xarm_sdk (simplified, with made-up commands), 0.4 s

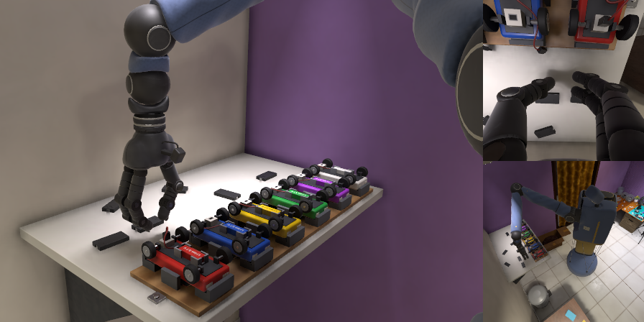R 505 -659 864, 0 1 -100, 66 75 1, 30, tips 0 -27 177, 15 25 178, -15 26 178. Base. Camera 356 109 1231, -3 -95 -31, -100 3 3
arm.set_servo_cartesian([504.7, -659.3, 863.7, 179.5, -0.3, 138.9])
arm.set_gripper_position(167)
arm.move_thumb(0.0, -27.1, 176.8)
arm.move_index(15.2, 25.0, 178.2)
arm.move_middle(-15.2, 25.7, 178.1)
base.move(0.0, 0.0, 0.0)

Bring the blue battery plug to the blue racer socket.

arm.set_servo_cartesian([463.5, -668.1, 857.1, 170.2, 1.5, 138.8])
arm.set_gripper_position(123)
arm.move_thumb(0.0, -25.3, 176.4)
arm.move_index(15.2, 24.0, 177.8)
arm.move_middle(-15.2, 23.8, 178.7)
base.move(0.1, 0.0, 0.0)
